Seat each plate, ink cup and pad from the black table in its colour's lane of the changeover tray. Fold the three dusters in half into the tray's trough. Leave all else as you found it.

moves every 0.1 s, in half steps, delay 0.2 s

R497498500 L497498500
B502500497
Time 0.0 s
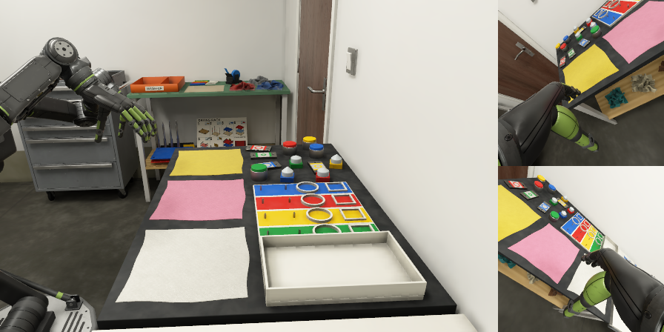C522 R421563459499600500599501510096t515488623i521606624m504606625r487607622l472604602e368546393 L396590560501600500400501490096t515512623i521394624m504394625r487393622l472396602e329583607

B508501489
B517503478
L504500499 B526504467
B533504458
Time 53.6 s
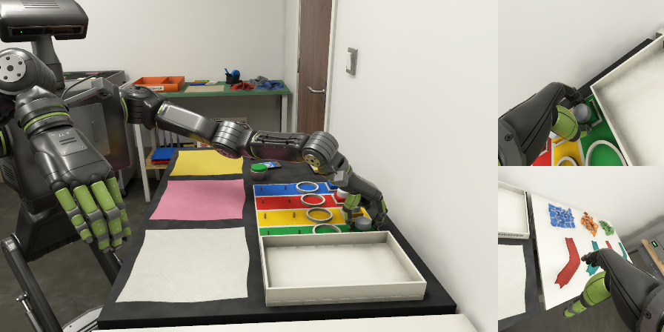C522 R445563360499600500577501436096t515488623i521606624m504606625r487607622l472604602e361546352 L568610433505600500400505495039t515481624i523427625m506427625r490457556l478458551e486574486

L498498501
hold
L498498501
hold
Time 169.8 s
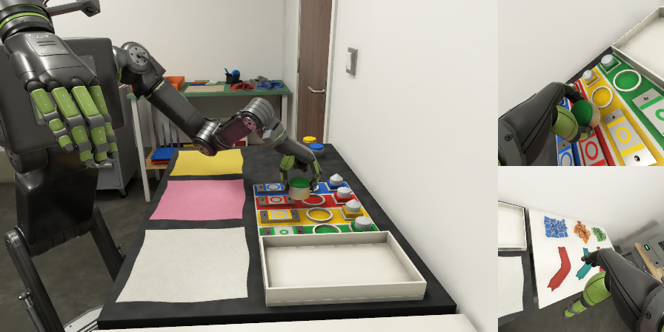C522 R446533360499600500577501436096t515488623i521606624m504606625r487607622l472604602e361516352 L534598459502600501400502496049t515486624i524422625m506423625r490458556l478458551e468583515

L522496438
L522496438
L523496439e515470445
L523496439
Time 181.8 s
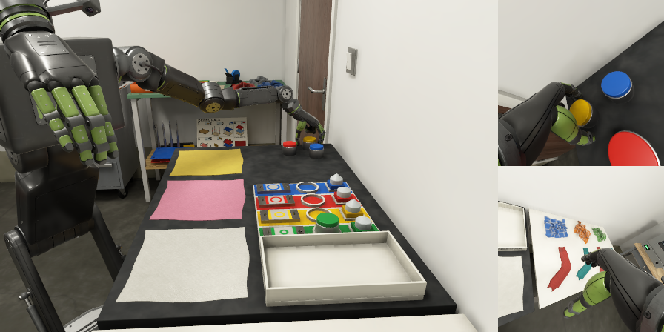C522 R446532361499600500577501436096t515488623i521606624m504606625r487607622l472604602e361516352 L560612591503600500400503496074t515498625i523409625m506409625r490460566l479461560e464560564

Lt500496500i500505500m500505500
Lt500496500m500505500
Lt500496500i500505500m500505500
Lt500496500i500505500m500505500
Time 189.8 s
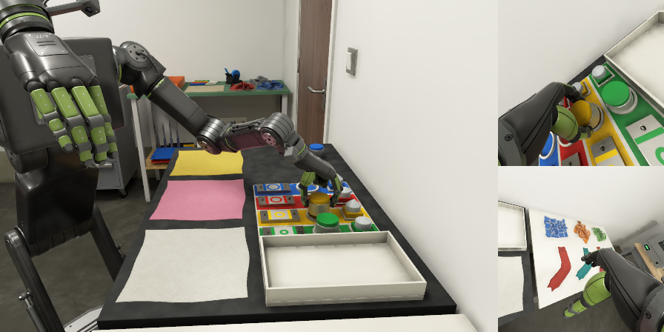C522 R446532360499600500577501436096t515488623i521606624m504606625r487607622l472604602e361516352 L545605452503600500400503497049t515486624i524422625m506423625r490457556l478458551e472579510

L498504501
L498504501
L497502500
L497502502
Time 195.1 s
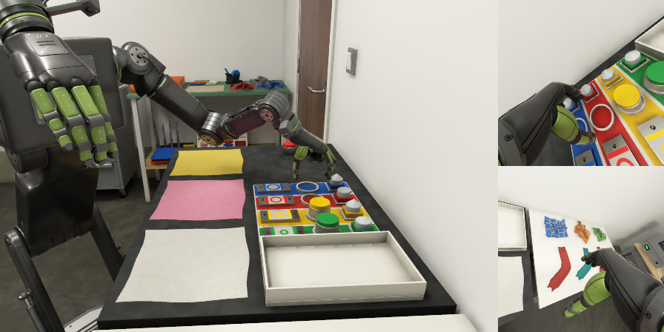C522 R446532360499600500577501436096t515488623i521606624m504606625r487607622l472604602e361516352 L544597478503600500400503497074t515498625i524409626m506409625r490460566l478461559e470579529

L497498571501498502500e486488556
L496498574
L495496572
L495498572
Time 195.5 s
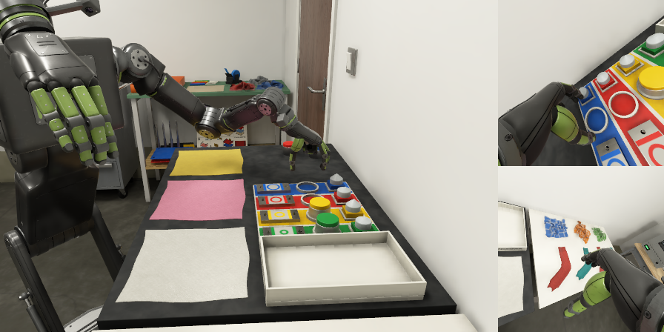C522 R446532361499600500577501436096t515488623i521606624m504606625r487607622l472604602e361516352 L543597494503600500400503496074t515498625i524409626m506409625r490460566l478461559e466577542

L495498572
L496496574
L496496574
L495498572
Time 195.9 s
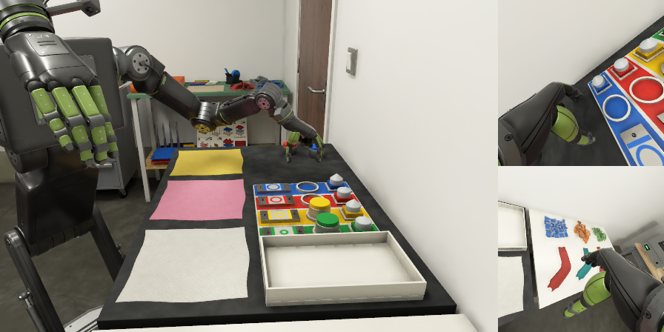C522 R446532361499600500577501436096t515488623i521606624m504606625r487607622l472604602e361516352 L542597510503600500400503496074t515498625i524409626m506409625r490460566l478461559e460575554

L495498572
L495496572
L495496572
L495498572
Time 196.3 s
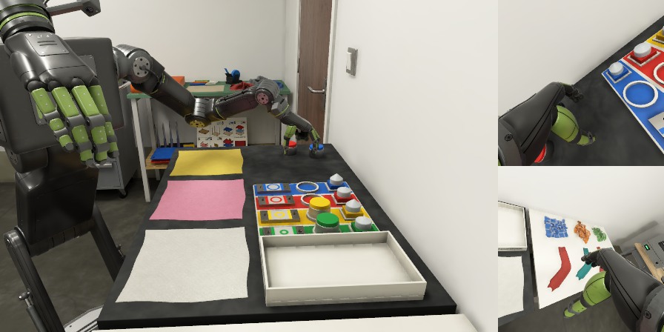C522 R446532361499600500577501436096t515488623i521606624m504606625r487607622l472604602e361516352 L541597526503600500400503496074t515498625i524409626m506409625r490460566l478461559e453573562

L495498572
L497496571
L495496572
L495498572
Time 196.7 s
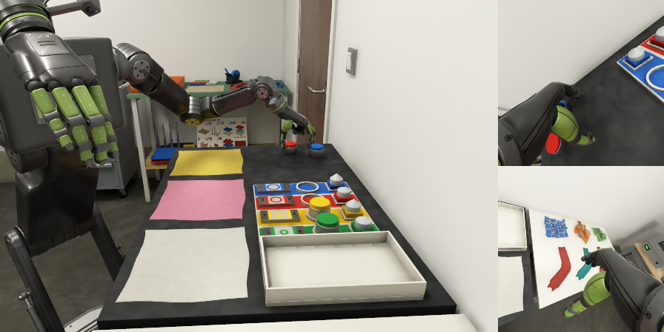C522 R446532361499600500577501436096t515488623i521606624m504606625r487607622l472604602e361516352 L540596544503600500400503496074t515498625i524409626m506409625r490460566l478461559e446572568

L495498572
L497496571
L495496572
L495498572
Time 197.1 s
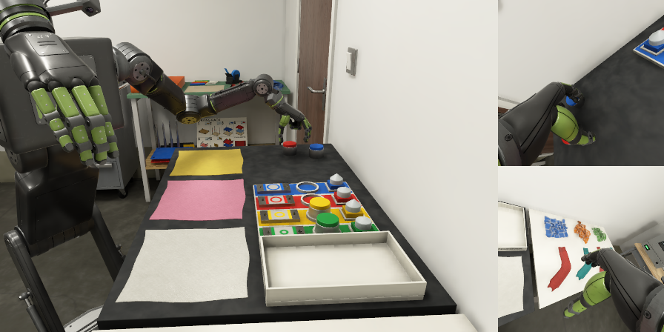C522 R446532361499600500577501436096t515488623i521606624m504606625r487607622l472604602e361516352 L540596560503600500400503496074t515498625i524409626m506409625r490460566l478461559e442571571

L495500570
L496508560
L496526542
L497544524
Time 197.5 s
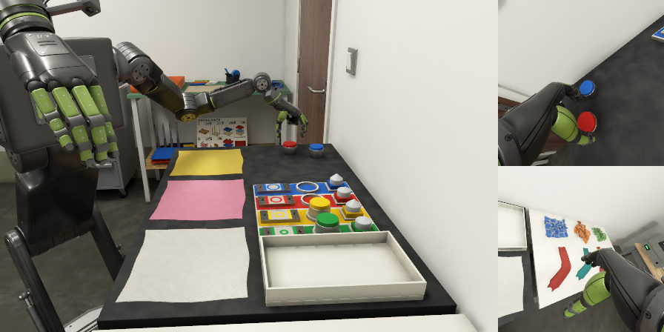C522 R446532361499600500577501436096t515488623i521606624m504606625r487607622l472604602e361516352 L539597573503600500400503496074t515498625i524409626m506409625r490460566l478461559e441570573

L496552508
L496548501
L497536500
L499520498
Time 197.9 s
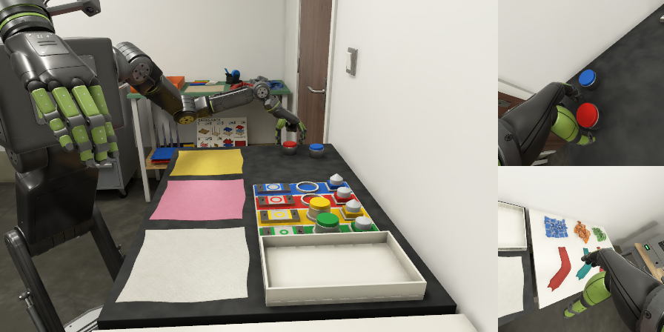C522 R446532361499600500577501436096t515488623i521606624m504606625r487607622l472604602e361516352 L539607578503600500400503496074t515498625i524409626m506409625r490460566l478461559e439572572

L497508500
hold
hold
hold
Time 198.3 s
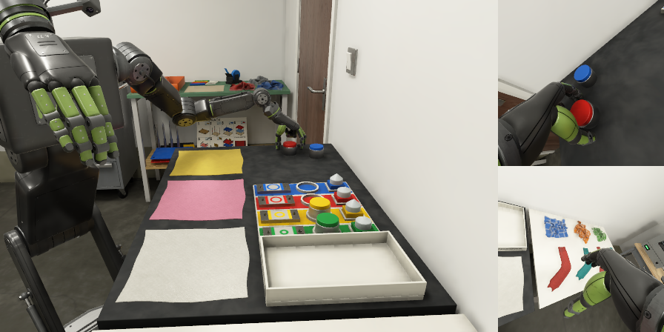C522 R446532361499600500577501436096t515488623i521606624m504606625r487607622l472604602e361516352 L539612578503600500400503496074t515498625i524409626m506409625r490460566l478461559e438574570

hold
hold
L496496498
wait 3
Lt500496500i500504500m500505500
hold
Lt500496500i500504500m500505500
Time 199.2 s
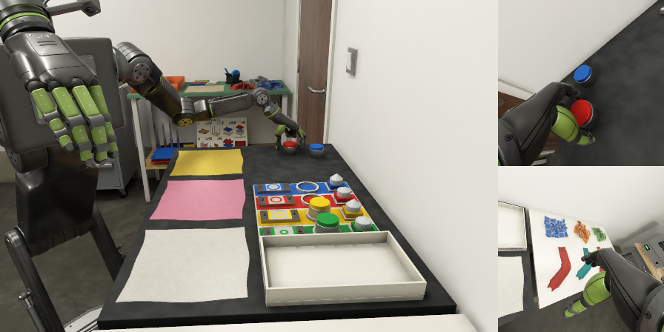C522 R446532361499600500577501436096t515488623i521606624m504606625r487607622l472604602e361516352 L539612578503600500400503496073t515498625i524410626m506409626r490460566l478461559e438574570

Lt500496500i500504500m500505500
Lt500496500i500504500m500505500
Lt500496500i500504500m500505500
Lt500496500i500505500m500505500
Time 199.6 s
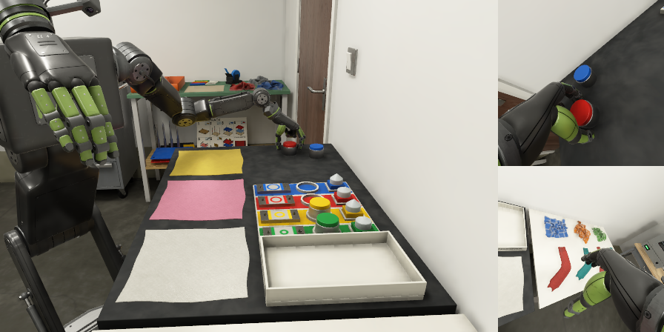C522 R446532361499600500577501436096t515488623i521606624m504606625r487607622l472604602e361516352 L539612578503600500400503496062t515492625i524415626m506416626r490460566l478461559e438574570

Lt500496500i500505500m500505500
Lt500496500i500505500m500505500
Lt500496500i500505500m500500499
Lt500499500i500501500m500501500
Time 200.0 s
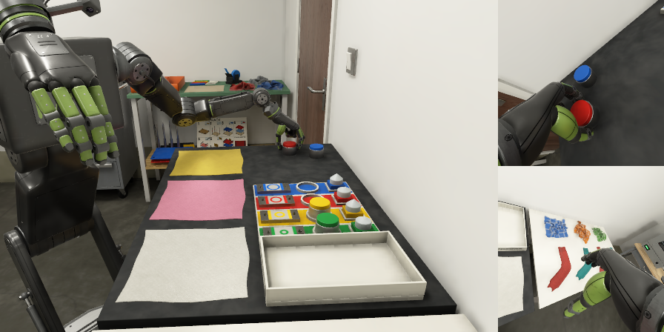C522 R446532361499600500577501436096t515488623i521606624m504606625r487607622l472604602e361516352 L539612578503600500400503496052t515488625i524421626m506421626r490460566l478461559e438574570

Lt500491499i500504499m500505498r500499499
Lt501483498i499508499m500509498r500500497l501499498
Lt501478496i499511498m500511497
Lr500500497l501499497
Lt501478496i499512498m500512497r500500497
Ll500500498
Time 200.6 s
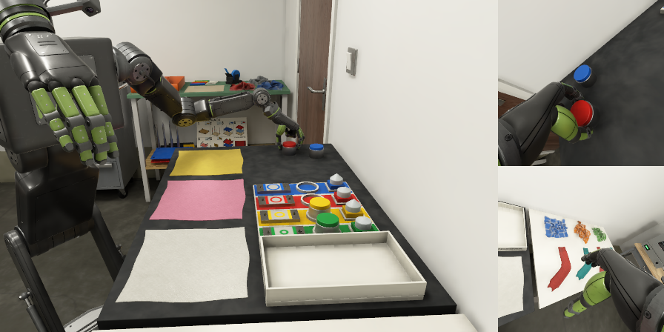C522 R446532361499600500577501436096t515488623i521606624m504606625r487607622l472604602e361516352 L539612578503600500400503496049t516486624i524422625m506422625r490460563l479460557e438574570

Lr500500497l500500498
Ll500500498
L497488500
L497472500r500499498l500499498
L498454501
L497442500
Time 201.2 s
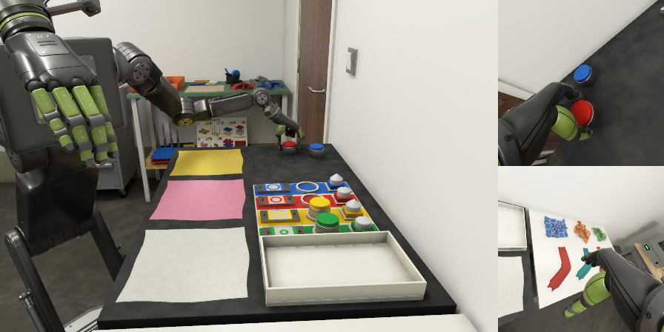C522 R446532361499600500577501436096t515488623i521606624m504606625r487607622l472604602e361516352 L539610578503600500400503496049t515486624i524422625m507423625r490460559l478460554e438574571

L498438494r500499498l500499498
L498444484
L500460468
L501476453t502478496r500498499
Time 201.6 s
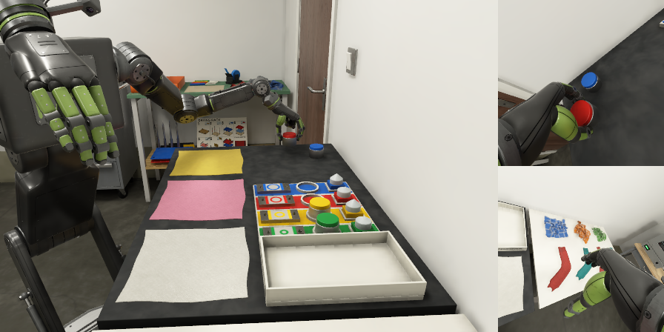C522 R446532361499600500577501436096t515488623i521606624m504606625r487607622l472604602e361516352 L539599577503600500400503496049t515486624i524422625m507423625r490459557l478459552e440570573

L499488440e508498497
L500494434
L498496432
L498496432
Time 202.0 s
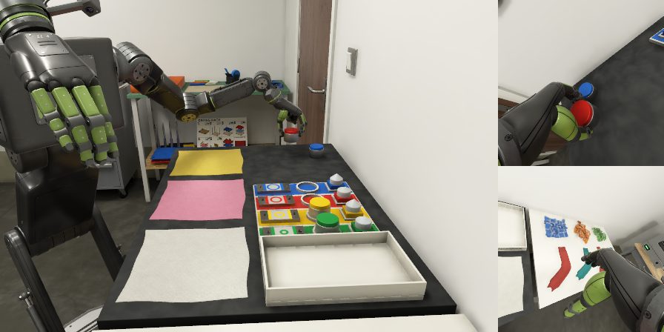C522 R446532361499600500577501436096t515488623i521606624m504606625r487607622l472604602e361516352 L539595566503600500400503496049t516486624i524422625m507423625r490457556l478458551e441570572

L500496434
L500494434
L498496432
L498496432
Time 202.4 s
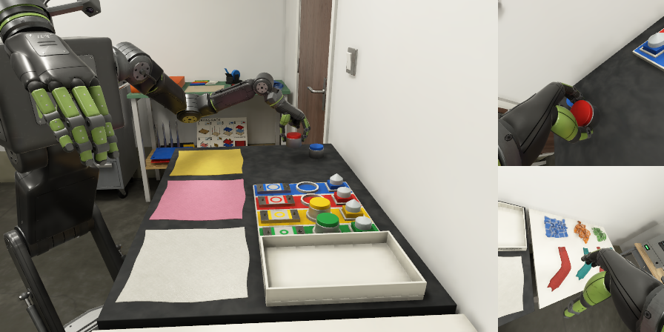C522 R446533361499600500577501436096t515488623i521606624m504606625r487607622l472604602e361516352 L540595551503600500400503496049t516486624i524422625m507423625r490457555l478458551e445571570

L500494431
L498494432
L498496432
L498498432
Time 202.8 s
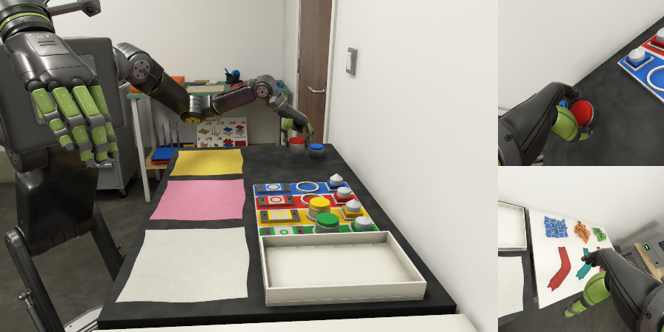C522 R446532361499600500577501436096t515488623i521606624m504606625r487607622l472604602e361516352 L541595538503600500400503496049t516486624i524422625m507423625r490457555l478458551e448571567

L500496431
L500494434e533496477
L500494434e533496474
L498496432
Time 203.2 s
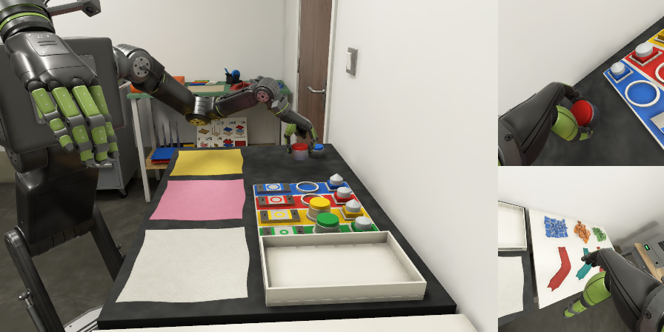C522 R446532361499600500577501436096t515488623i521606624m504606625r487607622l472604602e361516352 L542595521503600500400503496049t516486624i524422625m507423625r490457556l478458551e456571562

L498496432
L498496432
L498496432
L498496432
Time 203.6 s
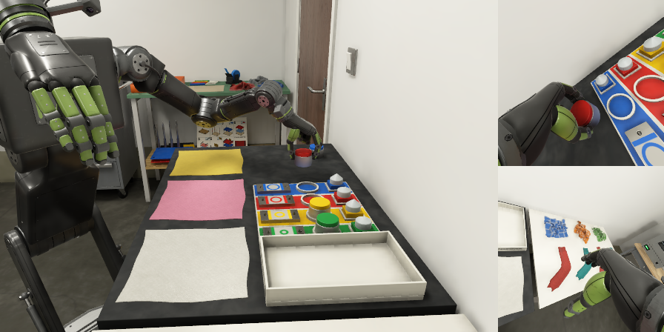C522 R446532361499600500577501436096t515488623i521606624m504606625r487607622l472604602e361516352 L542595509503600500400503496049t516486624i524422625m507423625r490457556l478458551e461572556

L498496432
L498496432
L498496432
L498496432
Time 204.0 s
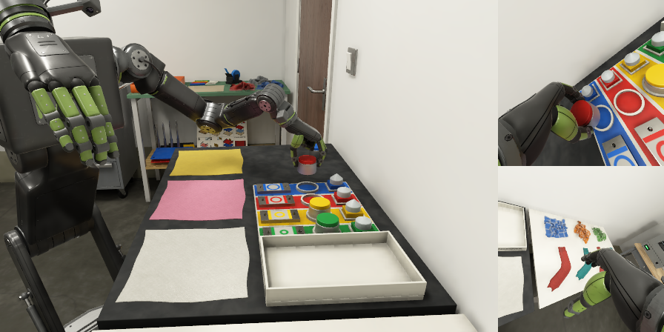C522 R446532361499600500577501436096t515488623i521606624m504606625r487607622l472604602e361516352 L543595494503600500400503496049t516486624i524422625m507423625r490457555l478458551e467574545

L500498434
L499502440
L498514455
L497530475
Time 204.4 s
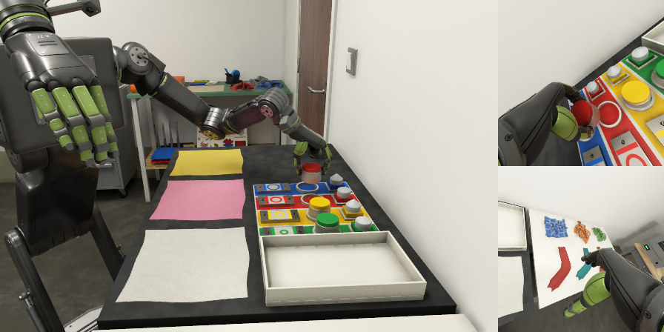C522 R446532360499600500577501436096t515488623i521606624m504606625r487607622l472604602e361516352 L544596477503600500400503496049t516486624i524422625m507423625r490457555l478458551e472576530

L499534491
L497530500
L498518501
hold
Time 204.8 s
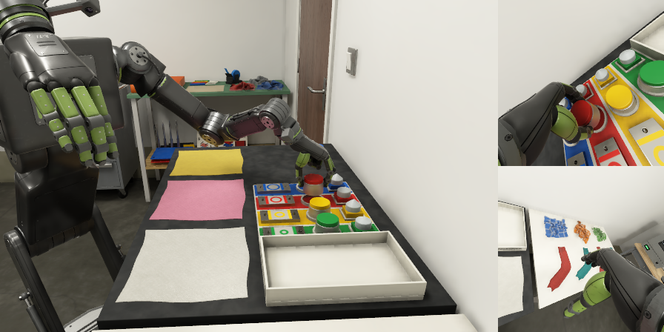C522 R446532360499600500577501436096t515488623i521606624m504606625r487607622l472604602e361516352 L544602472503600500400503496049t516486624i524422625m507423625r490457556l478458551e470578528

L497498500
hold
hold
hold
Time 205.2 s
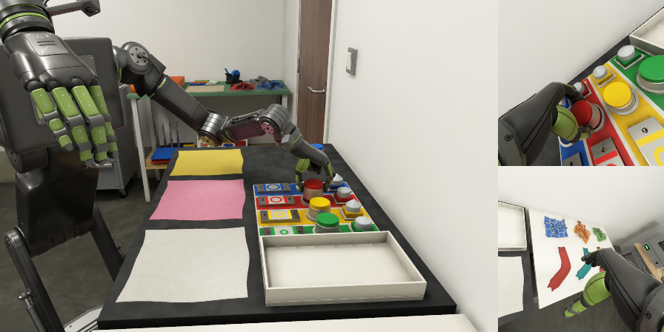C522 R446532360499600500577501436096t515488623i521606624m504606625r487607622l472604602e361516352 L544604472503600500400503496049t516486624i524422625m507423625r490457555l478458551e470579528

L498500501
L498502501
L497502500
L497502500
L497504500
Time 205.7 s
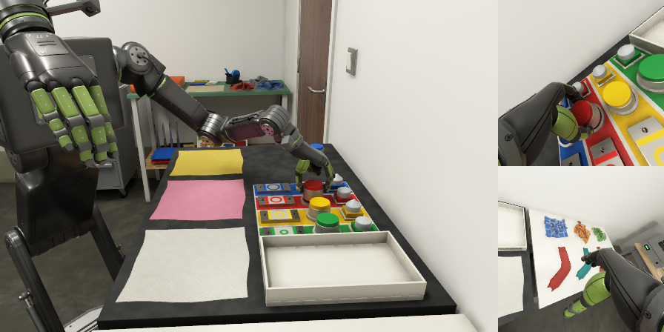C522 R446532360499600500577501436096t515488623i521606624m504606625r487607622l472604602e361516352 L544605472503600500400503496049t516486624i524422625m507423625r490457555l478458551e470579528

L497504502
L497502502
L498500501
L497502500
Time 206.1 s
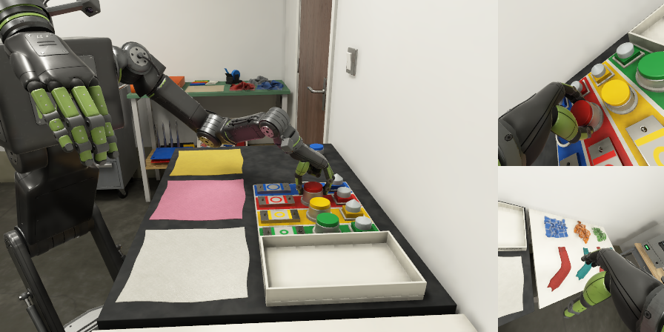C522 R446532360499600500577501436096t515488623i521606624m504606625r487607622l472604602e361516352 L544607472503600500400503496049t516486624i524422625m507423625r490457555l478458551e469580528

L497504500
L498504501
L498502501
L497502500
